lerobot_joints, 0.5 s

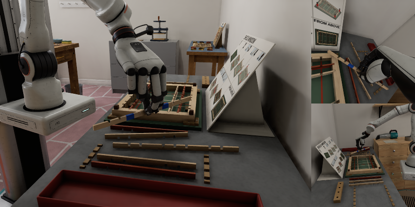R joints 6 2 116 -36 31 34, 627 -91 78, 4 0 -100, 89 -45 4, 1, tips 21 56 176, 34 77 178, 9 78 178, -14 60 80, -31 60 72. Torso joints 380. Camera 929 -645 314, -43 84 -34, 89 46 0
{"j1.pos": 6.5, "j2.pos": 1.6, "j3.pos": 116.3, "j4.pos": -35.6, "j5.pos": 31.5, "j6.pos": 33.6, "grip.pos": 0, "thumb_x.pos": 21.1, "thumb_y.pos": 55.6, "thumb_z.pos": 176.2, "index_x.pos": 33.6, "index_y.pos": 77.4, "index_z.pos": 177.5, "middle_x.pos": 8.7, "middle_y.pos": 77.7, "middle_z.pos": 177.7, "ring_x.pos": -14.1, "ring_y.pos": 60.2, "ring_z.pos": 79.9, "little_x.pos": -31.2, "little_y.pos": 59.6, "little_z.pos": 72.1, "t1.pos": 380.0}

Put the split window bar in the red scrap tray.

{"j1.pos": 9.4, "j2.pos": 14.0, "j3.pos": 101.2, "j4.pos": -51.7, "j5.pos": 45.4, "j6.pos": 53.4, "grip.pos": 0, "thumb_x.pos": 22.4, "thumb_y.pos": 71.8, "thumb_z.pos": 170.8, "index_x.pos": 31.7, "index_y.pos": 68.7, "index_z.pos": 174.1, "middle_x.pos": 8.1, "middle_y.pos": 70.0, "middle_z.pos": 174.1, "ring_x.pos": -14.3, "ring_y.pos": 60.5, "ring_z.pos": 79.7, "little_x.pos": -30.7, "little_y.pos": 59.6, "little_z.pos": 71.9, "t1.pos": 380.0}
